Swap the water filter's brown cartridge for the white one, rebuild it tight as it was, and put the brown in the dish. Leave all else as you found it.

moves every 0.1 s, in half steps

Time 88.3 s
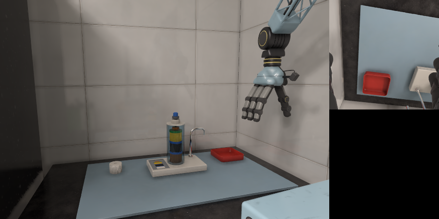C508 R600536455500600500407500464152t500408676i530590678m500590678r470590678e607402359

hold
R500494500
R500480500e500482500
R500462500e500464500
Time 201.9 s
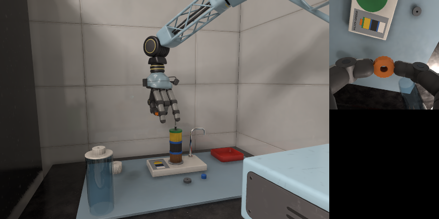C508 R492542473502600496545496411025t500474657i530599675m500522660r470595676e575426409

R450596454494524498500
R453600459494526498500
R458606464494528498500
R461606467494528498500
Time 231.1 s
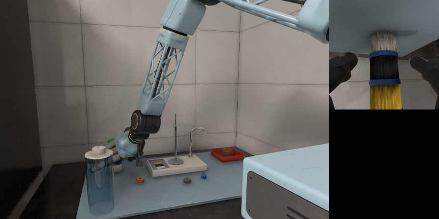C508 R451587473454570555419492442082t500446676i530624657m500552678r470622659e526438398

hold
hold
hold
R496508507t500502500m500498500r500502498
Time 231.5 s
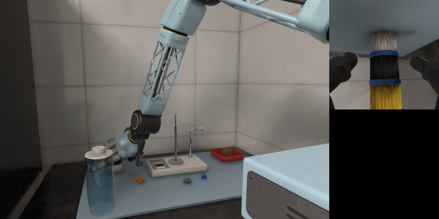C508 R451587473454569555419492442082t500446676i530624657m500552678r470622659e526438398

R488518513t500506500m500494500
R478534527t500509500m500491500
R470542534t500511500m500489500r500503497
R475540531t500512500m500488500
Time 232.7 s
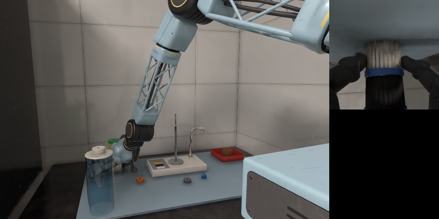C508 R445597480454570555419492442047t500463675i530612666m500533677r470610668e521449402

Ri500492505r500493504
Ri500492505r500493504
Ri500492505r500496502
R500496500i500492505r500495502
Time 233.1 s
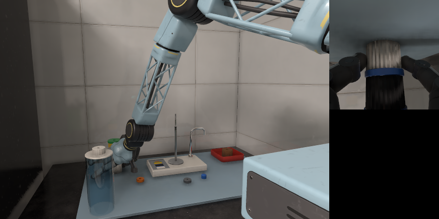C508 R445597480454570555419492442047t500463675i530603673m500533677r470604672e521449402

R500492500i500492504r500495503
R500486500r500494503
R500482500r500495503
Ri500497501r500497501
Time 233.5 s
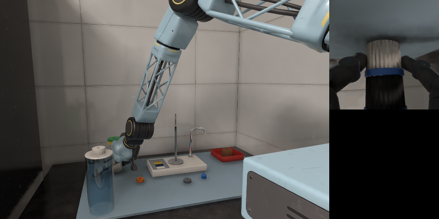C508 R445594481454570555419492442047t500463675i530596676m500533677r470598675e521448401

R500492500
hold
Rr500498501
hold
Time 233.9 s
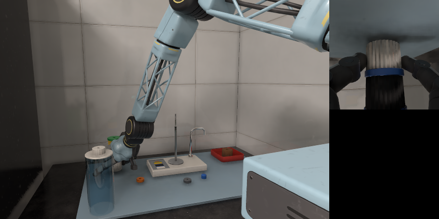C508 R445594481454570555419492442047t500463675i530594676m500533677r470596676e521447401

R500494500
R501484498
R502464499
R506442500
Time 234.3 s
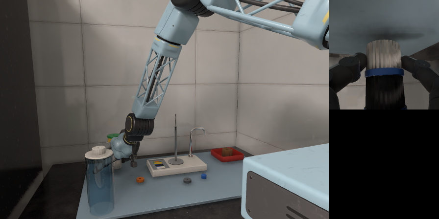C508 R445590480454570555419492442047t500463675i530594676m500533677r470595677e522445400

R516418502500502500500e527438478
R532402504500504500500
R546392506500508500500
R556390507500510500500
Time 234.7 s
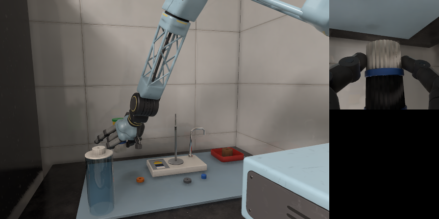C508 R450573481455569556417492444047t500463675i530594676m500533677r470595677e528431394

R562392506500510500500
R570396510500512500500
R574398511498514499500
R574400509498514499500
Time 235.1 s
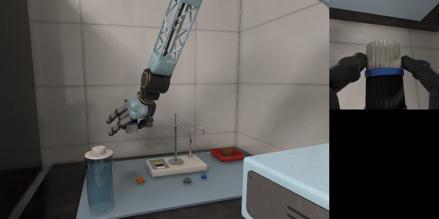C508 R465550483460570560413491452047t500463675i530594676m500533677r470595677e537414384

R577402508501514498500
R582404511501512498500
R584408512500512500500
R590412513500512500500
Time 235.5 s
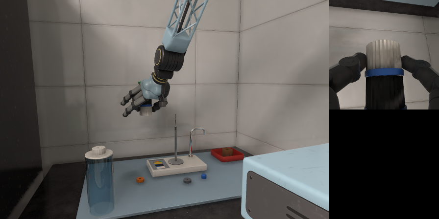C508 R482531485465570563409491459047t500463675i530594676m500534677r470595677e546401373

R594426513500512500500
R594442513501510498500
R592470512498510499500
R590494512500508500500
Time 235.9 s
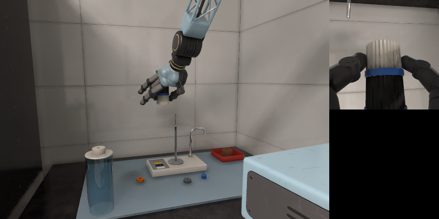C508 R500521487470570565406491466047t500463675i530594676m500534677r470595677e557394366

R580518511500506500500
R562534508501504498500e540508529
R540540504e525512531
R520534503500502500500e510512525
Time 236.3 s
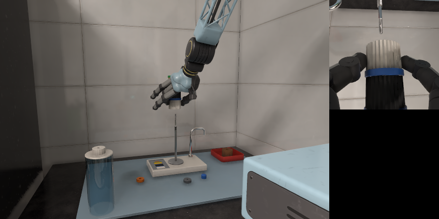C508 R512528489472570566406492468047t500463675i530594676m500533677r470595677e565394371

R506522500
hold
hold
hold
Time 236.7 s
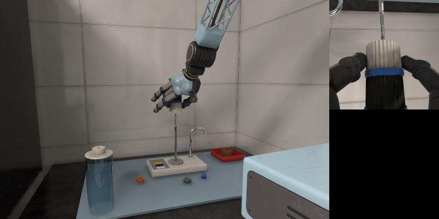C508 R512530489472570566405492469047t500463675i530594676m500533677r470595677e565396373

R498508499
R498516499
R500524500
R500528500
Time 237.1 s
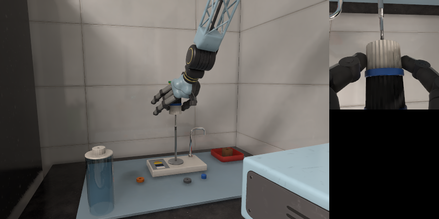C508 R512533489472570566405492469047t500463675i530594676m500533677r470595677e564397375

R502540499
R501552498
R500562500
R500564500
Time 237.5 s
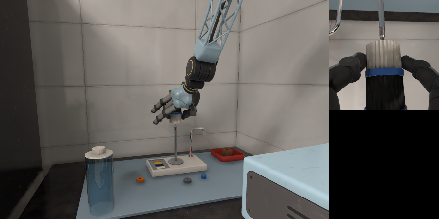C508 R512544489472570566405492469047t500463675i530594676m500533677r470595677e563401381

R500566500
R500568500
R500568500e496542547
R500568500
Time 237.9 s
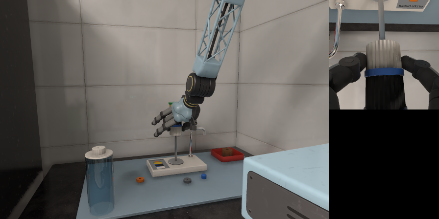C508 R512558488472570566405492469047t500463675i530594676m500533677r470595677e561409390

R499568502
R498568499
R498568499
R499568502
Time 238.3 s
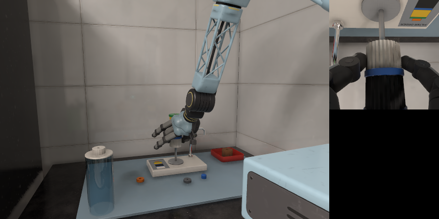C508 R512572488472570566405492469047t500463675i530594676m500533677r470595677e559418399

R499568502e495550542
R500566500
R500558500
R498548499
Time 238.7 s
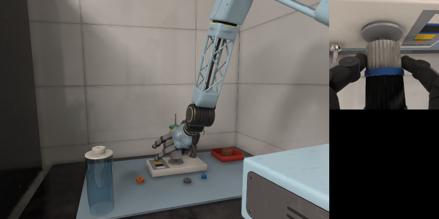C508 R512584488472570566405492469047t500463675i530594676m500533677r470595677e557428406

R498532499
R499518502
R500506500
hold
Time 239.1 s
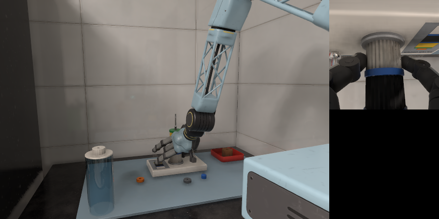C508 R512588488472570566405492469047t500463675i530594676m500533677r470595677e556432409

hold
hold
R500500500
hold
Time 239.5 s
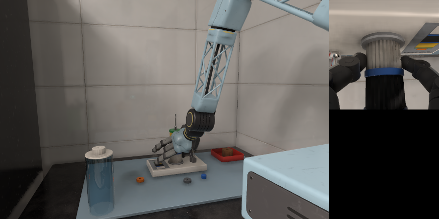C508 R512588488472570566405492469047t500463675i530594676m500533677r470595677e556432409

hold
hold
hold
hold
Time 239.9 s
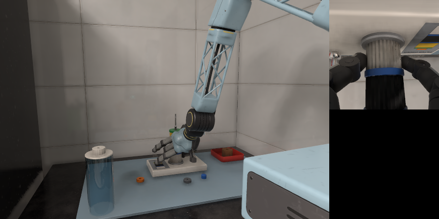C508 R512588488472570566405492469047t500463675i530594676m500533677r470595677e556432409

hold
hold
Rt500514497m500480495
R499502502499502502500t500504499m500494499
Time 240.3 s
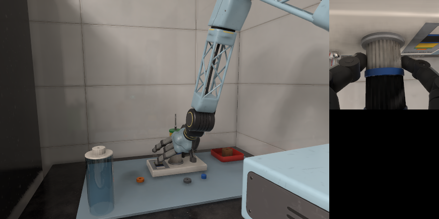C508 R512588488472570566405492469047t500463675i530594676m500534677r470595677e556432409

Rt500499500m500500501
Rm500501500
Rt500499500
Rt500499500m500500499
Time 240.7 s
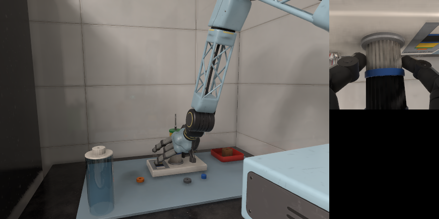C508 R512588489472570566405491469051t500461676i530594676m500536678r470595677e556432409

Rt500497500m500502500
R501500498t500492500i500511494m500508500r500511494
R503492490t500487500i500520489m500512500r500517491
R507480481t500488500i500520489m500513500r500519489
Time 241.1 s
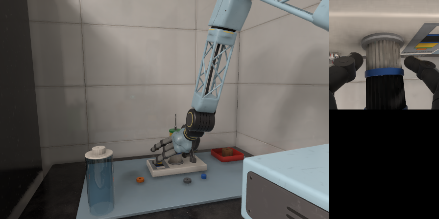C508 R512587488472570566405491469068t500453676i530608669m500544678r470607670e556431409

R516462465t500488500i500515490m500512500r500516489
R520452456t500491500i500512491m500509500r500512491
R519456460i500509492r500510492
R512468472i500507494r500507494
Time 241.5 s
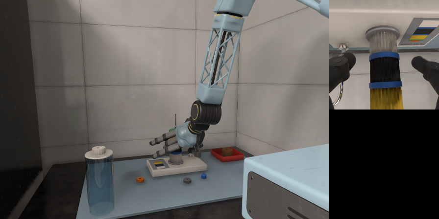C508 R516580480472569566405491469087t500444676i530621660m500554678r470621660e558423403

R506486487
hold
Rr500503498
hold
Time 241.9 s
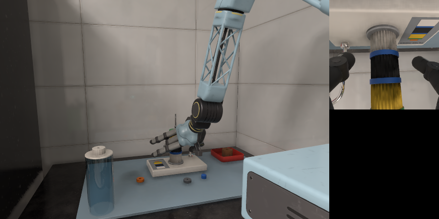C508 R516578479472570566405491469089t500442676i530624657m500555678r470623658e559421401

Rr500502498
Rt500498501m500503501
Rt500489503m500511502
Rt500479503m500523502
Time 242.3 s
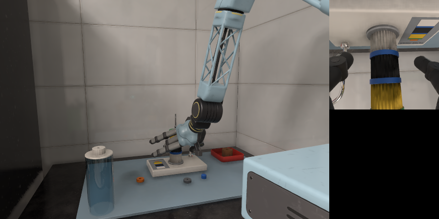C508 R516578479472570566405491469101t500437677i530624657m500561679r470625657e559421401

Rt500471500m500530500
Rt500474498m500525498
hold
hold
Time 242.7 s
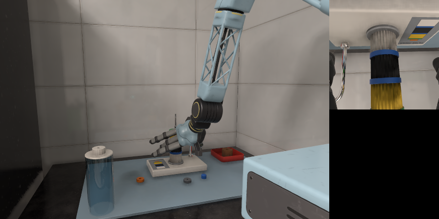C508 R516578479472570566405491469152t500409677i530624657m500590678r470625657e559421401

hold
hold
R494502490t500503500m500496500
R487504480498498499500t500507500m500493500
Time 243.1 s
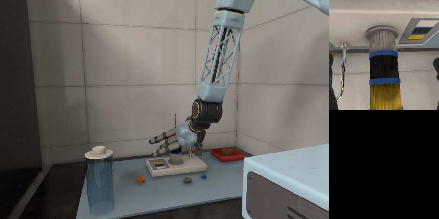C508 R516578478472570566405491469152t500408676i530624657m500589678r470625657e559421401

R479506472496494499500t500510500m500490500
R475506469495492497500t500510499m500490500
R477506469495490497500t500509499m500490500
R477506471493488496500t500508499m500490499e501496496
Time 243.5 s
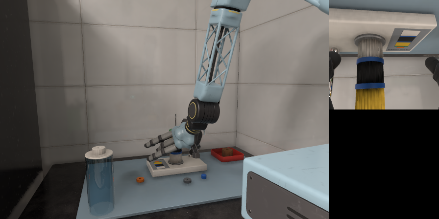C508 R511579471470572562407492464130t500421676i530624657m500575678r470625657e556420399

R478508473491486494500t500507500m500489500e509496498
R480506476489484493500t500507500m500489500e509494498
R479506478489482493500t500507500m500489500
R478504482487480493500t500507500m500489500
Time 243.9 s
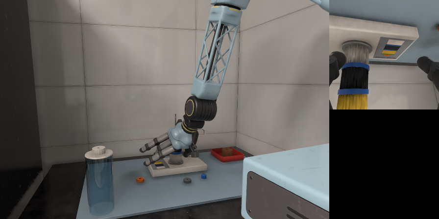C508 R507581467467577555411493456112t500428676i530624657m500563678r470625657e557419399

R479508484488480491500t500508500m500488500
R479506486488480491500t500508500m500488500
R477506484488478491500t500509500m500488497
R478504488488478491500t500509500m500488492
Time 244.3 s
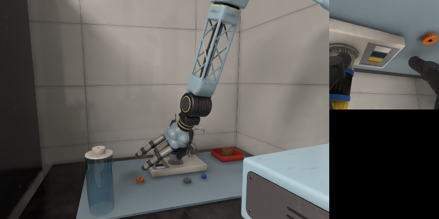C508 R502582463465584542419495442086t500438676i530624657m500547677r470625657e558419399

R478506490489478489500t500509499m500489487
R478506490489478489500t500509500m500495493
R478506490489478489500t500509500m500496493
R479506494491478487500t500510497m500497495
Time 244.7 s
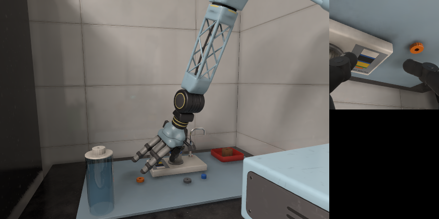C508 R497584461467589530428497431067t500447676i530624657m500537666r470625657e559420400

R479506494491478487500t500511491m500497495
R477506494491478487500t500512486
R478506496491476487500t500510489m500499499
R478506496491476487500t500507499i500497503m500492497r500496504
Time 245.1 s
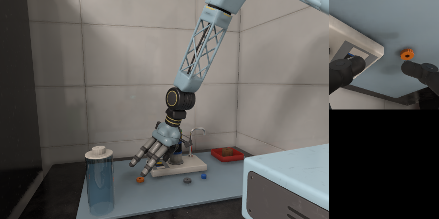C508 R493585460471594520440498420050t500462664i530624657m500535662r470625657e558422402

R476508496491478485500t500498500i500501500m500501500r500499500
R476506496491478485500t500500496m500502500r500500499
R476508496493476486500t500499495r500502498
R476508496493476486500
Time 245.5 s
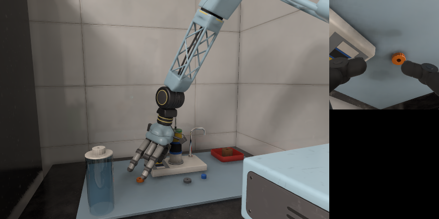C508 R489587459478597510454499411049t500463660i530625657m500535661r470624657e555426405

R476508496494478484500
R474508495494478484500t500500499
R476510498496478484500
R476510498496478484500
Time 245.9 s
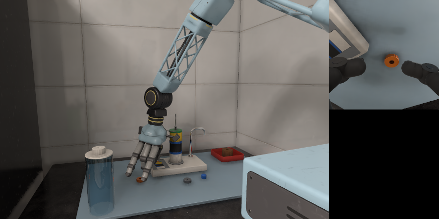C508 R484589458488599504468500405050t500462659i530625657m500535661r470625657e550431406

R474510497496478484500e459526499
R472512497495478486500e457526499
R472514497497480487500e459528499
R472516497499484489500
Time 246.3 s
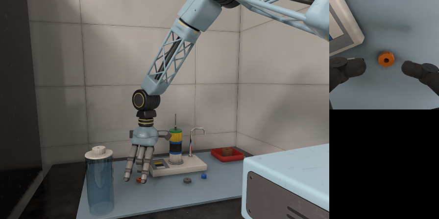C508 R479591457496600500481499402050t500462659i530625657m500535661r470625657e542436406

R470516496500490492500
R472514497499494496500
R484510498
hold
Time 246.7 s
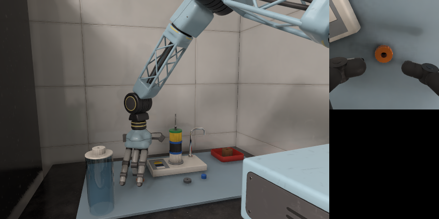C508 R474594457500600499487499401050t500462659i530625657m500535661r470625657e537441407

R500500500
hold
hold
R500520500t500504499m500497499
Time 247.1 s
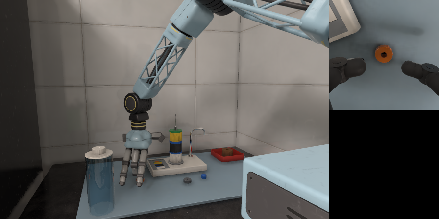C508 R474594457500600500486500401050t500462659i530625657m500535661r470625657e537441406

R500538500t500507499m500493499
R500552500t500510499m500490499
R499546502502500501500t500510499m500489499
R502530499t500506500m500495500
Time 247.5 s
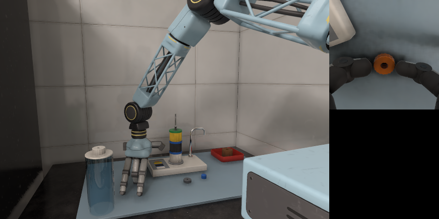C508 R474603457500600500487500401030t500472658i530625657m500525660r470625657e534447409

Rt500504500m500495500
Rt500498500i500499501m500499499
Rt500500499i500497503m500495498r500496504
R500502500t500501498i500493506m500493497r500493506
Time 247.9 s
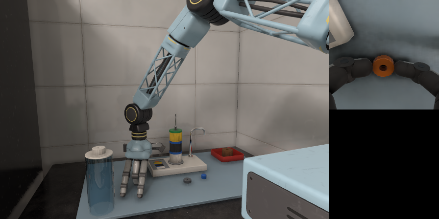C508 R474604457500600500487500401028t500472658i530624658m500523660r470624658e534448409

Ri500492507r500493506
Rt500505498i500492507m500494498r500492506
Rt500505499i500492506r500492506
R501496502i500491507r500492506
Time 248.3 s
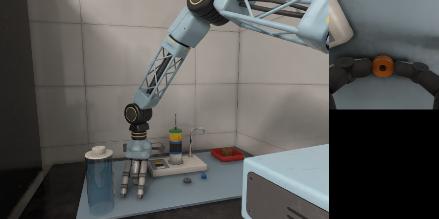C508 R474604457500600500487500401026t500473657i530617664m500522659r470617664e534448409

R501492502m500494498r500492506
R500480500i500492506r500492505
R499472498r500492505
R498474499r500492505
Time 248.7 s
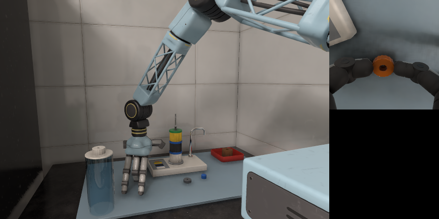C508 R474600457500600500486500401026t500473658i530609669m500522660r470608670e535445408

Rr500492505
Rr500492504
hold
hold
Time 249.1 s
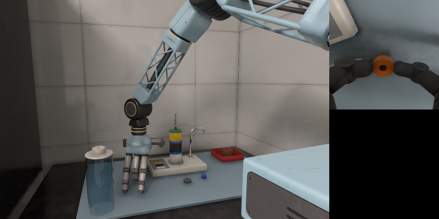C508 R474599457500600500486500401026t500473658i530608670m500522660r470598675e535444408

R502482501m500493497r500496502
R502460501t500505498m500492497
R507424506500496500500
R513400512500490500500
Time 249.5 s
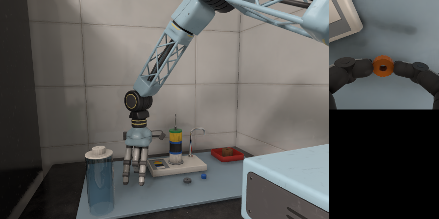C508 R475589458500600500488500401026t500473657i530608670m500522660r470595676e538440406

R522386520500484500500
R529382524498480499500
R532384527499478498500e551444480
R534386530500476500500e549448480
